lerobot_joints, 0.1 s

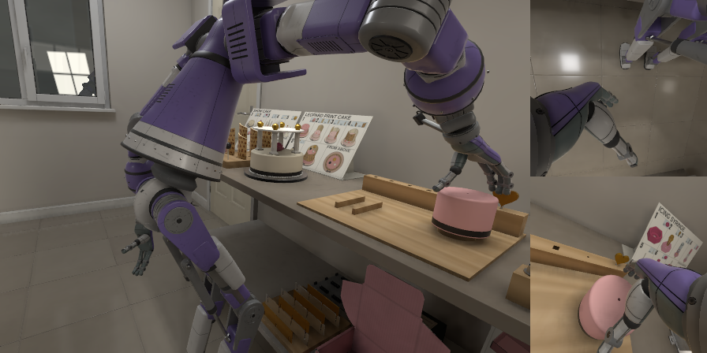R joints 126 98 -124 111 48 -46 58, 409 -495 913, 0 0 -100, 90 -43 0, 96, tips 15 -31 112, 21 124 112, 4 124 114, -13 124 110. L joints -20 18 -3 51 65 -43 -14, -191 225 534, -69 -61 -40, -40 -14 91, 96, tips 15 12 123, 21 -106 124, 4 -106 125, -13 -107 122. Torso joints 460. Base. Camera -339 -745 1079, 56 79 -24, 82 -57 6
{"right_j1.pos": 126.1, "right_j2.pos": 98.1, "right_j3.pos": -124.5, "right_j4.pos": 110.8, "right_j5.pos": 47.7, "right_j6.pos": -46.3, "right_j7.pos": 57.9, "right_grip.pos": 100, "right_thumb_x.pos": 15.1, "right_thumb_y.pos": -30.6, "right_thumb_z.pos": 111.8, "right_index_x.pos": 21.4, "right_index_y.pos": 123.9, "right_index_z.pos": 112.1, "right_middle_x.pos": 4.3, "right_middle_y.pos": 124.0, "right_middle_z.pos": 113.9, "right_ring_x.pos": -12.6, "right_ring_y.pos": 124.0, "right_ring_z.pos": 110.3, "left_j1.pos": -20.2, "left_j2.pos": 17.9, "left_j3.pos": -3.1, "left_j4.pos": 50.9, "left_j5.pos": 65.5, "left_j6.pos": -42.6, "left_j7.pos": -14.2, "left_grip.pos": 100, "left_thumb_x.pos": 15.1, "left_thumb_y.pos": 12.0, "left_thumb_z.pos": 123.1, "left_index_x.pos": 21.1, "left_index_y.pos": -105.7, "left_index_z.pos": 124.2, "left_middle_x.pos": 4.0, "left_middle_y.pos": -106.2, "left_middle_z.pos": 125.3, "left_ring_x.pos": -12.5, "left_ring_y.pos": -106.9, "left_ring_z.pos": 121.6, "t1.pos": 460.2, "forward.pos": 0.0, "left.pos": 0.0, "turn_left.pos": 0.0}

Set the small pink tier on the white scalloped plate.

{"right_j1.pos": 121.8, "right_j2.pos": 96.9, "right_j3.pos": -123.0, "right_j4.pos": 109.9, "right_j5.pos": 45.7, "right_j6.pos": -43.9, "right_j7.pos": 60.8, "right_grip.pos": 100, "right_thumb_x.pos": 15.1, "right_thumb_y.pos": -24.2, "right_thumb_z.pos": 115.2, "right_index_x.pos": 20.9, "right_index_y.pos": 119.0, "right_index_z.pos": 114.6, "right_middle_x.pos": 4.3, "right_middle_y.pos": 120.5, "right_middle_z.pos": 115.4, "right_ring_x.pos": -12.7, "right_ring_y.pos": 123.7, "right_ring_z.pos": 110.5, "left_j1.pos": -20.2, "left_j2.pos": 17.9, "left_j3.pos": -3.1, "left_j4.pos": 51.0, "left_j5.pos": 65.4, "left_j6.pos": -42.7, "left_j7.pos": -14.2, "left_grip.pos": 100, "left_thumb_x.pos": 15.1, "left_thumb_y.pos": 12.0, "left_thumb_z.pos": 123.1, "left_index_x.pos": 21.1, "left_index_y.pos": -105.7, "left_index_z.pos": 124.2, "left_middle_x.pos": 4.0, "left_middle_y.pos": -106.2, "left_middle_z.pos": 125.3, "left_ring_x.pos": -12.5, "left_ring_y.pos": -106.9, "left_ring_z.pos": 121.5, "t1.pos": 460.1, "forward.pos": 0.0, "left.pos": 0.1, "turn_left.pos": 0.0}
